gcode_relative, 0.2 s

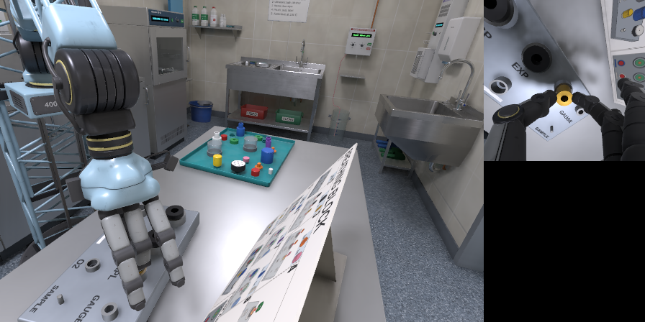R 841 -185 92, 16 -3 -99, 97 -17 16, 23, tips 0 -24 175, 30 96 176, 0 22 178, -30 95 176. Base. Camera 1181 -348 439, -55 72 -43, 77 63 6

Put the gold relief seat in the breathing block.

G91 G1 X2.9 Y-1.2 Z-2.1 A0.7 B3.9 C0.0 S8.1
